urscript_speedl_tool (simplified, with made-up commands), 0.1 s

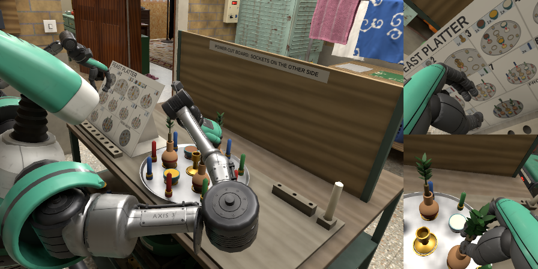R 37 443 806, -10 92 37, 96 0 27, 5, tips 16 36 124, 24 54 125, 7 58 126, -10 41 61, -22 40 55. L -381 410 1167, -1 100 0, -67 -1 -74, 25, tips 15 -27 124, 23 -67 126, 7 -67 125, -10 -40 66, -22 -39 60. Base. Camera 620, 3 45 89, 100 -7 0

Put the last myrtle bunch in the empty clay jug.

right: speedl(in_tool([-0.028, -0.004, 0.071, 0.00, 0.00, 0.00]), a=5)
right: rq_move(255)
right: set_thumb([0.000, 0.000, 0.000])
right: set_index([0.000, 0.000, 0.000])
right: set_middle([0.000, 0.000, 0.000])
right: set_ring([0.000, 0.000, 0.000])
right: set_little([0.000, 0.000, 0.000])
left: speedl(in_tool([0.000, 0.000, 0.000, 0.00, 0.00, 0.00]), a=5)
left: rq_move(187)
left: set_thumb([0.000, 0.000, 0.000])
left: set_index([0.000, 0.000, 0.000])
left: set_middle([0.000, 0.000, 0.000])
left: set_ring([0.000, 0.000, 0.000])
left: set_little([0.000, 0.000, 0.000])
set_base([0.000, 0.000, 0.00])
